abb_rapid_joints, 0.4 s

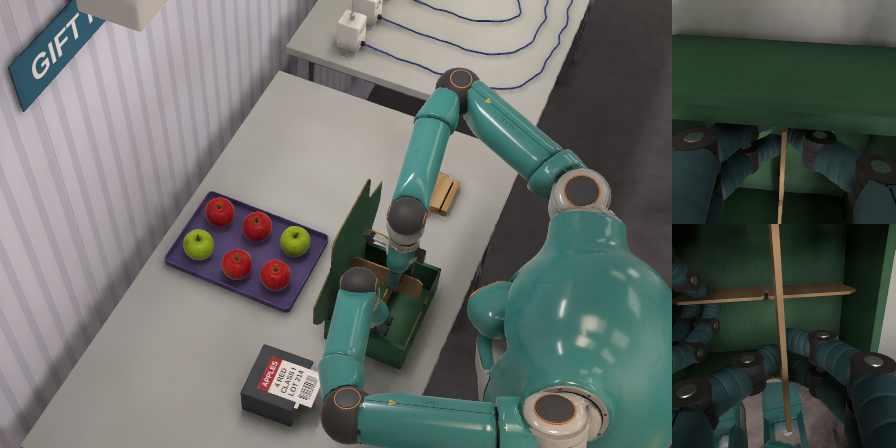R joints 93 60 -81 129 -88 84 8, 333 -148 143, -1 -8 -100, -17 -98 8, 0, tips 0 -9 145, 12 6 147, -12 6 146. L joints 89 28 -84 96 -91 65 74, 371 -76 58, -11 -24 -96, 98 -19 -6, 0, tips 0 9 145, 12 -6 147, -12 -6 147. Torso joints 480. Base. Camera 261 933 1763, 11 -59 -80, -97 -24 4
T_ROB_R: MoveAbsJ [93.1,60.4,-80.9,128.6,-88.3,84.1,7.5], vmax, fine, tool0;
T_ROB_R: g_MoveTo 0.0;
T_ROB_R: Set_thumb [0.0,-9.1,144.8];
T_ROB_R: Set_index [11.5,6.0,146.5];
T_ROB_R: Set_middle [-11.5,6.3,146.5];
T_ROB_L: MoveAbsJ [88.5,28.1,-83.5,96.1,-90.6,64.9,73.8], vmax, fine, tool0;
T_ROB_L: g_MoveTo 0.0;
T_ROB_L: Set_thumb [0.0,9.1,145.1];
T_ROB_L: Set_index [11.5,-6.3,146.6];
T_ROB_L: Set_middle [-11.5,-6.4,146.7];
Set_torso [480.1];
Set_base [0.0,0.0,0.0];

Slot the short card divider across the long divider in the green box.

T_ROB_R: MoveAbsJ [91.3,57.0,-82.2,126.4,-91.5,82.9,8.7], vmax, fine, tool0;
T_ROB_R: Set_thumb [0.0,1.5,140.1];
T_ROB_R: Set_index [11.5,-2.0,142.9];
T_ROB_R: Set_middle [-11.5,-0.9,143.3];
T_ROB_L: MoveAbsJ [88.5,28.2,-83.5,96.1,-90.6,64.9,73.8], vmax, fine, tool0;
T_ROB_L: Set_thumb [0.0,-0.1,140.8];
T_ROB_L: Set_index [11.5,1.2,143.3];
T_ROB_L: Set_middle [-11.5,1.1,143.3];
Set_base [0.0,-0.1,0.0];
